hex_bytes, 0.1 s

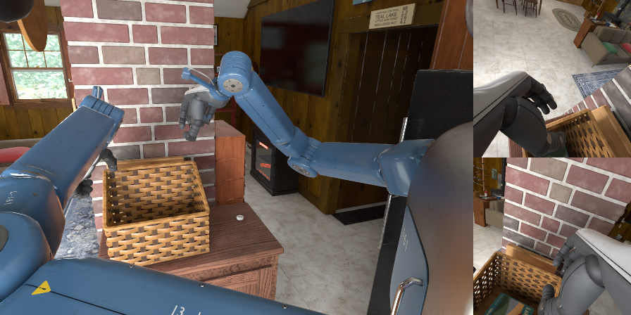R -160 223 877, -40 91 9, -33 -23 91, 27, tips 23 33 155, 24 100 156, 9 62 105, -14 57 94, -30 55 85. L -391 316 782, 8 66 74, 92 -34 20, 54, tips 21 -29 177, 30 -104 178, 6 -104 178, -18 -105 172, -39 -108 155. Camera 617, 1 32 95, 100 -2 0

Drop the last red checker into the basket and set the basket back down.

done
